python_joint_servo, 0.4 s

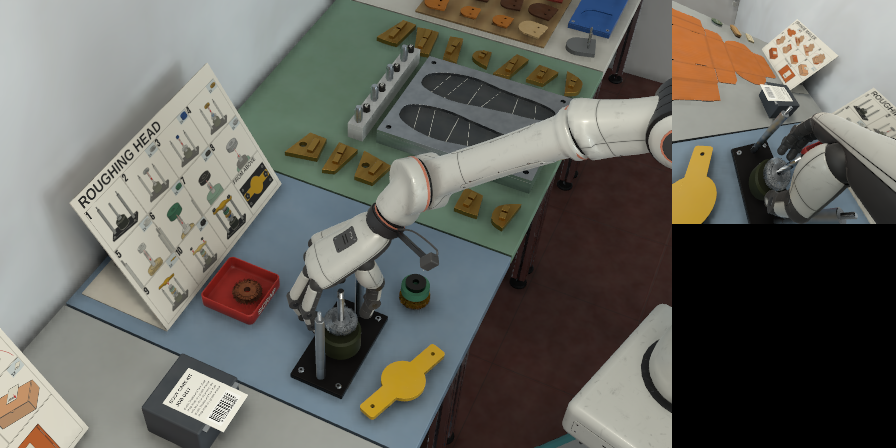R joints -23 17 112 38 32 -79, 558 315 97, -3 0 -100, 55 83 -2, 66, tips 22 23 176, 34 110 178, 8 111 178, -14 58 87, -31 57 80. Torso joints 472. Base. Camera -92 1006 1350, 47 -49 -73, -72 -69 0
arm.servo_j([-0.403, 0.305, 1.947, 0.667, 0.565, -1.375])
arm.gripper.move(0.066)
arm.move_thumb(0.022, 0.023, 0.176)
arm.move_index(0.034, 0.110, 0.178)
arm.move_middle(0.008, 0.111, 0.178)
arm.move_ring(-0.014, 0.058, 0.087)
arm.move_little(-0.031, 0.057, 0.080)
torso.move(0.472)
base.move(0.000, 0.000, 0.000)

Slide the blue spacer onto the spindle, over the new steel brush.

arm.servo_j([-0.402, 0.236, 1.904, 0.513, 0.661, -1.253])
arm.move_thumb(0.022, 0.022, 0.176)
arm.move_middle(0.008, 0.110, 0.178)
arm.move_ring(-0.014, 0.056, 0.091)
arm.move_little(-0.030, 0.056, 0.084)
